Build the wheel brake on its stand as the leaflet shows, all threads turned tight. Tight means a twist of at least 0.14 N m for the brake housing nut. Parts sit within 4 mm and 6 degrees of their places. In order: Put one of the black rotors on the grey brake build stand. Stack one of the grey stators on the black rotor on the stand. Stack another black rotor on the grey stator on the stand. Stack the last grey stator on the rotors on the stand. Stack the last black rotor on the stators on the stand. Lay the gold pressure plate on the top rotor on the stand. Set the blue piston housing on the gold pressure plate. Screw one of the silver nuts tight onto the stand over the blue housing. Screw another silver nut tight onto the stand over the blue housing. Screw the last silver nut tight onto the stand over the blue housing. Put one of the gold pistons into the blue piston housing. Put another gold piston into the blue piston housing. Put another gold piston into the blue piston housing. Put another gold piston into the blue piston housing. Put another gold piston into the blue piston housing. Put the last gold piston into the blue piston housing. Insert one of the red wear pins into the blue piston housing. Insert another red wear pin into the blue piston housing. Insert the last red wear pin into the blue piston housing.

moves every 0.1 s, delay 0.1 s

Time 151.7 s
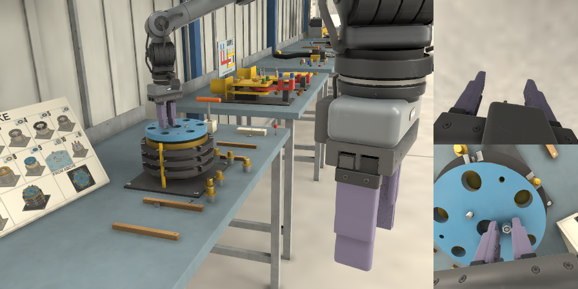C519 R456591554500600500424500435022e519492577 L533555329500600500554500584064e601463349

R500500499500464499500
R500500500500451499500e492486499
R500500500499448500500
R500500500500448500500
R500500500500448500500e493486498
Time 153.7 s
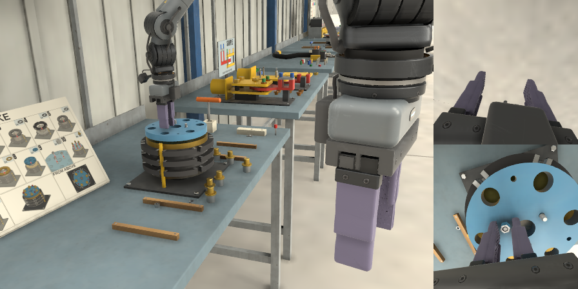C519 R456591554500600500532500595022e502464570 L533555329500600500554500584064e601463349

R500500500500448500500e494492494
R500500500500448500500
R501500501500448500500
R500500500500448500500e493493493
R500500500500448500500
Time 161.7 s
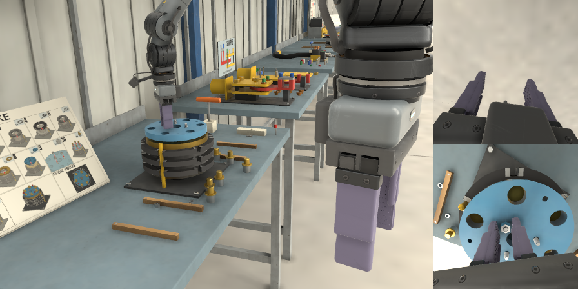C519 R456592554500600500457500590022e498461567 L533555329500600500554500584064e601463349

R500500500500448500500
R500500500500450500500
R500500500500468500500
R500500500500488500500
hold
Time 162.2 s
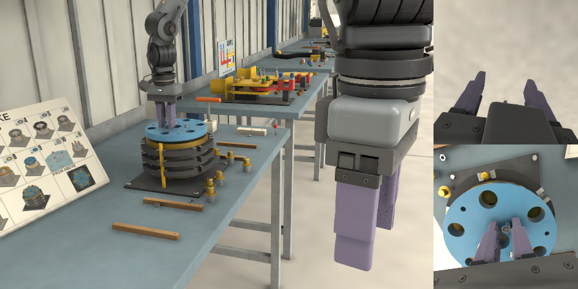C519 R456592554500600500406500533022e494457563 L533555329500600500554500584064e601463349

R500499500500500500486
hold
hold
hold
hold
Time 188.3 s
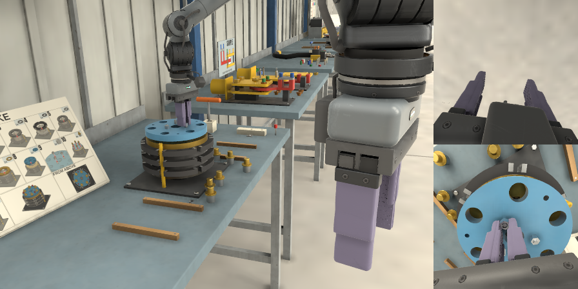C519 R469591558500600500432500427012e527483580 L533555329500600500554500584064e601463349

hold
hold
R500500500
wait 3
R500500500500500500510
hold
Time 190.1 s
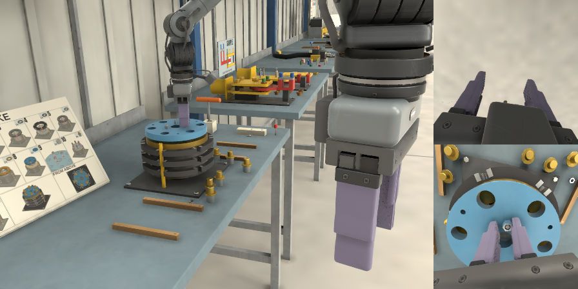C519 R469592557499600500524500403022e521473579 L533555329500600500554500584064e601463349

R501499502501448499500
R501499501501448500500
R500499501500448500500e489486494
R500500500500447500500
R500500500500448500500
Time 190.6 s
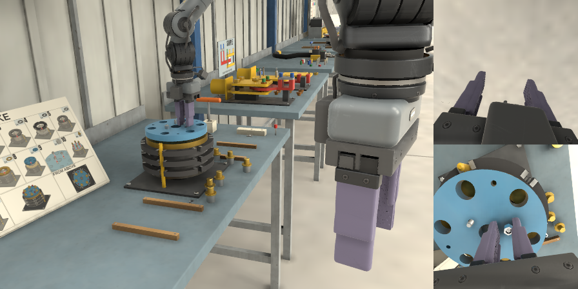C519 R470591558500600500595500468022e515465576 L533555329500600500554500584064e601463349

R500499499500448500500e490488494
R500499499500448500500
R500500499500448500500
R500500499500448500500e489491492
R501500500500448500500
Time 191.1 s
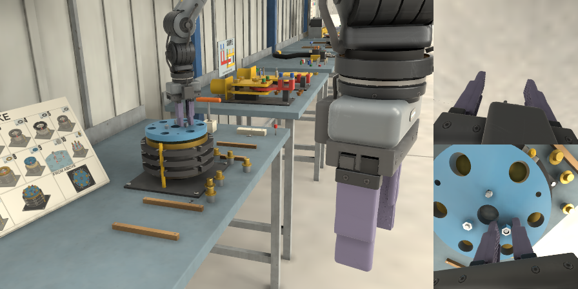C519 R470591557500600500583500555022e509459572 L533555329500600500554500584064e601463349

R501500500500448500500
R500499500500448500500e491491492
R500499499499447500500
R501500499499448500500
R501500500500448500500e491494492
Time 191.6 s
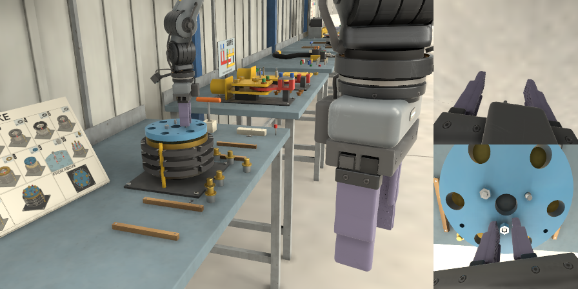C519 R470591557500600500498500600022e503454568 L533555329500600500554500584064e601463349

R500499500500448500500
R500499499500448500500
R501500499500448500500e492495492
R500500499500449500500
R500500500500466500500
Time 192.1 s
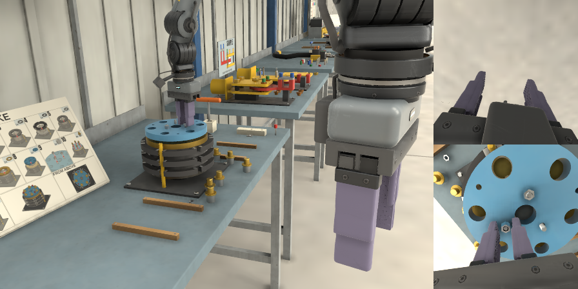C519 R470591557500600500410500543022e497450562 L533555329500600500554500584064e601463349

R500500500500487500500
hold
R500500501500500500486
hold
hold
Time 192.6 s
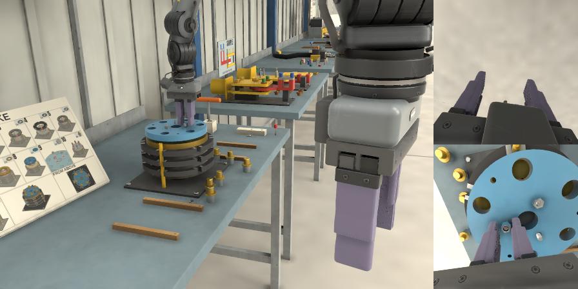C519 R470591557500600500405500532022e496450562 L533555329500600500554500584064e601463349

hold
R500500500500502500500
R500500500500519500500
R500500500500539500494e509504509
R500500500500549500500
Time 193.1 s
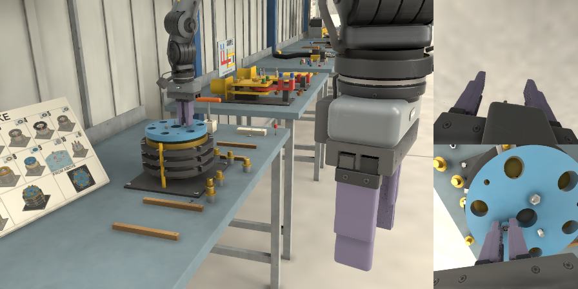C519 R470591557500600500414500551014e496450562 L533555329500600500554500584064e601463349

R500500500500552500500
R500500500500552500500e510506509
R500500500500552500500
R500500501500553500500
R500500501500553500500e511508510
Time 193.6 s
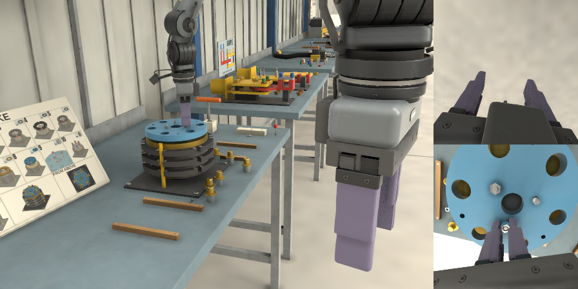C519 R470591557500600500497500600014e502453567 L533555329500600500554500584064e601463349

R500500501500552500500
R500500501500552500500e513509510
R500500501500552500500
R500500501500552500500
R500500501500552500500e511510508
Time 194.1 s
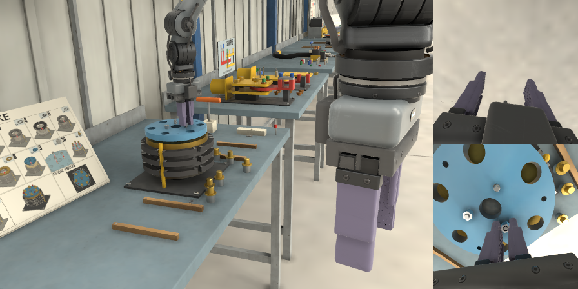C519 R470591556500600499588500548014e509459573 L533555329500600500554500584064e601463349

R500500502501552500500
R500500502501552500500e512512508
R501500502500552500500
R501500502500552500500
R501500502500552500500e511514506
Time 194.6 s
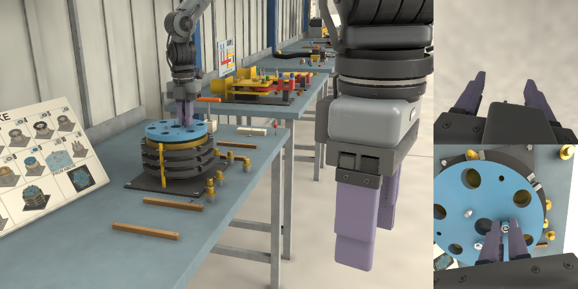C519 R470591556500600500587500451014e516465576 L533555329500600500554500584064e601463349

R501500502500553500500
R501500501500553499500e510515505
R501500501500552499500
R502500501500552500500e513515505
R502500501500552500500
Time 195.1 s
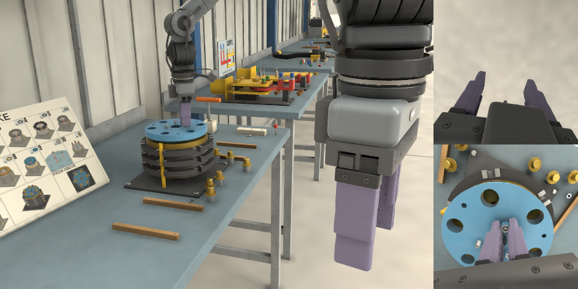C519 R470591557500600500515500401014e521472579 L533555329500600500554500584064e601463349

R502500501500552499500e510518503
R502500501500552499500
R502500501500551500500
R502500500500534500500
hold
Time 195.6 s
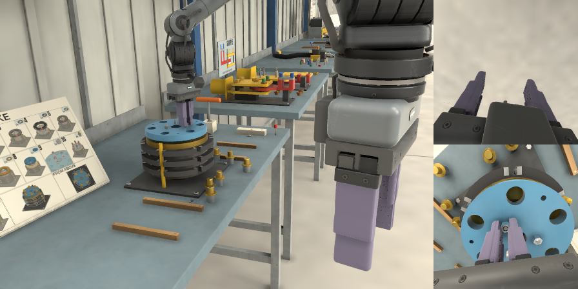C519 R470591557500600500427500431014e527481580 L533555329500600500554500584064e601463349

hold
R501500500500500500500
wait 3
R501500500500500500500
hold
hold
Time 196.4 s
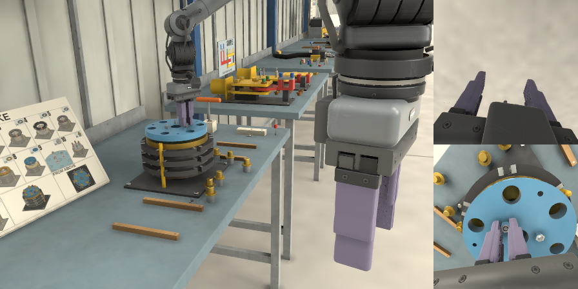C519 R470591557500600501423500436014e527482580 L533555329500600500554500584064e601463349

hold
hold
R500500500500499500510
R500500500500499500508
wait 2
R500500500499489500500
R501500500499468499500
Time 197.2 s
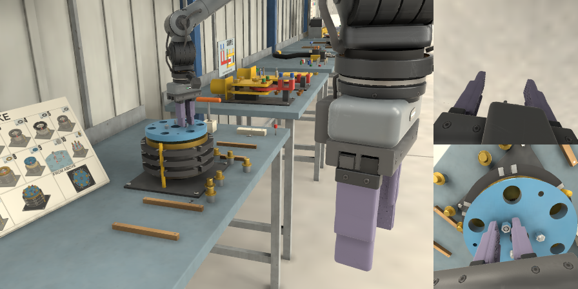C519 R470591557500600501424500435022e527482580 L533555329500600500554500584064e601463349

R501500500500453499500e491485499
R500500500500448500500
R500500500500448500500
R499499500500448500500e491486497
R499500499500448500500
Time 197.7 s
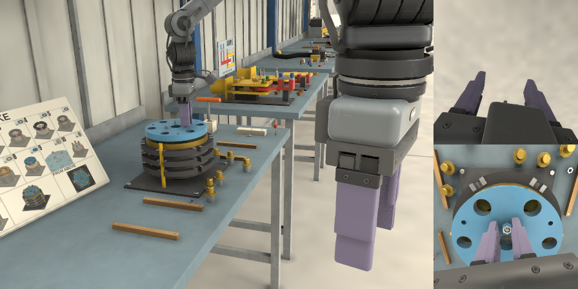C519 R470591557500600500496500400022e522474579 L533555329500600500554500584064e601463349

R500501500500448500500
R500500500500447500500e490486495
R500499500500447500500
R500500500500448500500
R500500500500448500500e488487493
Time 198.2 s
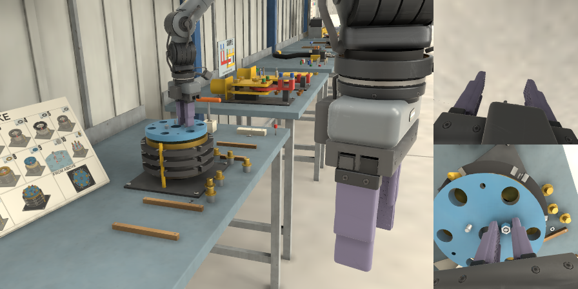C519 R470591557500600500583500444022e516466577 L533555329500600500554500584064e601463349

R500500500500448500500
R500500500500448500500e489489493
R500500500500448500500
R500500499500448500500e490491493
R500499500500448500500
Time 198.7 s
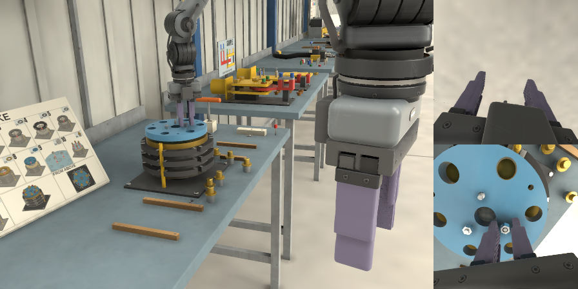C519 R470591557500600500592500539022e509459573 L533555329500600500554500584064e601462349

R500500500500448500500
R500500500500448500500e490492492
R500500500500448500500
R500500500500448500500
R500500500500448500500e491494492
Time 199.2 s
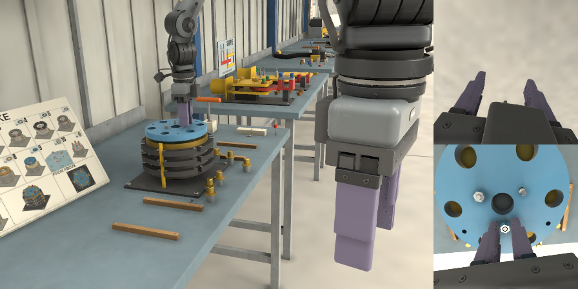C519 R470591557500600500506500600022e502453567 L533555329500600500554500584064e601462349

R500500500500448500500
R500500500500448500500
R499500500500448500500e492494492
R500500500500448500500
R500500501500458500500
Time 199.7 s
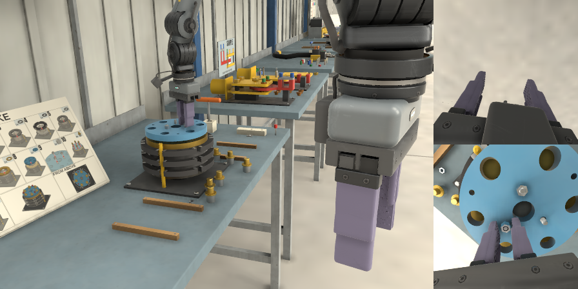C519 R470591557500600500425500567022e498451563 L533555329500600500554500584064e601463349

R500500500500479500500
R500500500500494500500
R500500500
R500500500500501500487
hold
